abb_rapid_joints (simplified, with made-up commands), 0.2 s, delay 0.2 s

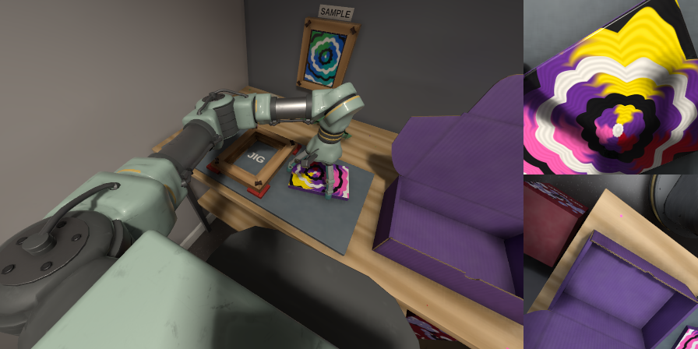R joints 4 127 13 113 -84 109 81, 319 -403 293, 0 0 -100, 0 100 0, 142, tips 0 -82 147, 71 41 147, -71 41 147. L joints 80 21 -78 94 -142 123 131, 508 68 31, 0 1 -100, -23 97 1, 142, tips 0 84 146, 73 -42 145, -73 -42 145. Torso joints 259. Base. Head 29 50. Camera 92 35 490, 56 31 -77, 48 -88 0
T_ROB_R: MoveAbsJ [3.9,127.4,13.1,112.8,-84.0,108.6,81.0], v10, fine, tool0;
T_ROB_R: g_MoveTo 142.1;
T_ROB_R: Set_thumb [0.0,-81.8,146.7];
T_ROB_R: Set_index [70.7,40.8,146.7];
T_ROB_R: Set_middle [-70.7,40.8,146.7];
T_ROB_L: MoveAbsJ [80.1,20.7,-77.9,93.6,-141.9,123.4,131.3], v10, fine, tool0;
T_ROB_L: g_MoveTo 142.1;
T_ROB_L: Set_thumb [0.0,83.8,145.5];
T_ROB_L: Set_index [72.9,-42.0,145.1];
T_ROB_L: Set_middle [-73.4,-42.3,145.0];
Set_torso [259.4];
Set_base [0.0,0.0,0.0];
Set_head [28.6,50.3];

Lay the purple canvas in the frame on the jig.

T_ROB_L: MoveAbsJ [80.0,20.7,-77.9,93.6,-142.0,123.3,131.4], v10, fine, tool0;
T_ROB_L: g_MoveTo 131.2;
T_ROB_L: Set_thumb [0.0,80.1,146.4];
T_ROB_L: Set_index [58.0,-33.5,150.4];
T_ROB_L: Set_middle [-58.4,-34.0,150.5];
Set_base [-0.2,-0.1,0.0];
Set_head [28.5,50.2];
